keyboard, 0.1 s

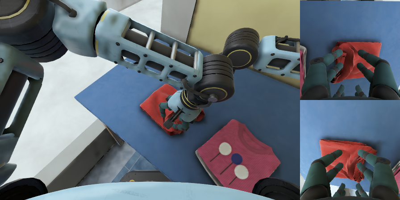R 161 392 286, -18 97 14, 71 23 -67, 35, tips 19 -25 131, 19 25 131, -19 25 131, -19 -25 131. L 76 392 196, -18 97 14, -71 -23 67, 34, tips 19 26 131, 19 -25 131, -19 -25 131, -19 25 131. Base. Head 0 56. Camera 479, 0 83 56, 100 0 0

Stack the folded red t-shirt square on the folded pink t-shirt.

R> a6 r3 w7 k1 l1 L> a7 r3 w6 k1 l2
